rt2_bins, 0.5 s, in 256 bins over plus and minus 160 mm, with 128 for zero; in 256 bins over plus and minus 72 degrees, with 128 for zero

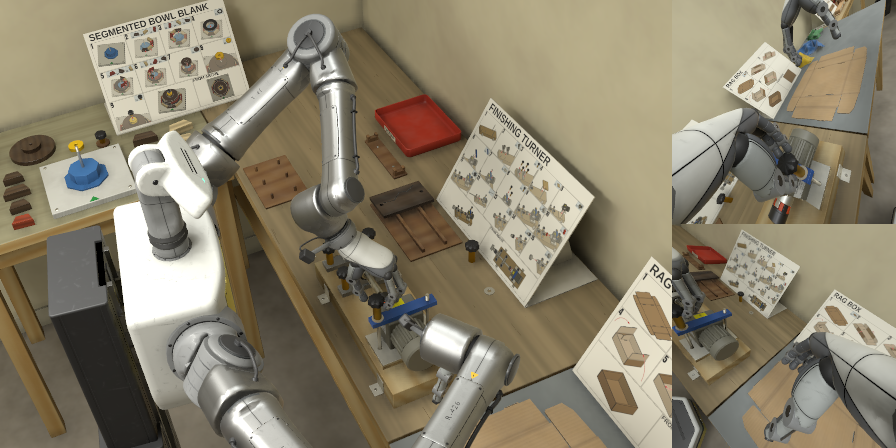R 476 -264 247, -22 12 -97, 89 43 -14, 89, tips 10 -2 134, 25 104 136, 6 104 135, -12 104 131. L 407 0 213, 0 0 -100, -85 53 0, 33, tips 14 -25 134, 26 -75 136, 7 -74 135, -11 -47 61. Base. Camera 127 -1173 1492, 14 73 -66, 96 -26 -9

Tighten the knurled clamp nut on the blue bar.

0 128 128 128 128 128 128 36 128 128 128 128 128 128 128 128 128 128 128 128 128 128 128 128 128 217 152 128 128 128 128 127 128 128 128 128 128 130 134 128 128 128
